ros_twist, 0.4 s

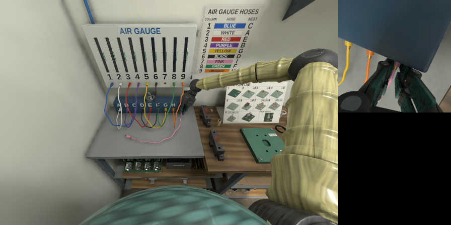R 776 -244 922, 5 33 -94, -17 -93 -33, 13. Base. Camera 130 -17 1564, 70 -14 -70, -19 -98 0

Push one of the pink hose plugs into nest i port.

twist: {linear: {x: -0.013, y: 0.002, z: -0.001}, angular: {x: 0.00, y: 0.01, z: 0.00}}
gripper: {position: 0.028}
cmd_vel: {linear: {x: 0.000, y: 0.000}, angular: {z: 0.000}}
